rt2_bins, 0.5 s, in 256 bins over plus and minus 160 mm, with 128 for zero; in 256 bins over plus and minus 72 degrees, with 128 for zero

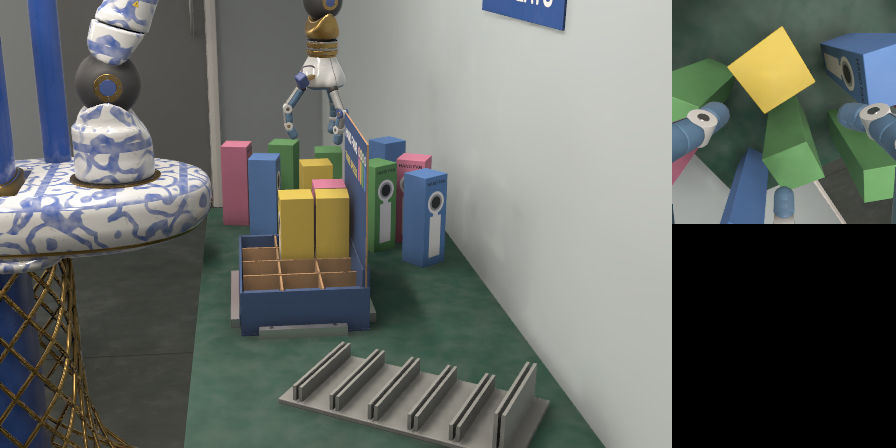R 449 93 221, -1 3 -100, -45 89 3, 90, tips 0 -54 147, 46 27 146, -46 26 147. Base. Camera 195 -1552 569, 16 94 -31, 99 -17 0

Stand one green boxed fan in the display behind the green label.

0 196 80 121 134 131 133 90 128 128 128 128 128 128 128 128 128 128 128 128
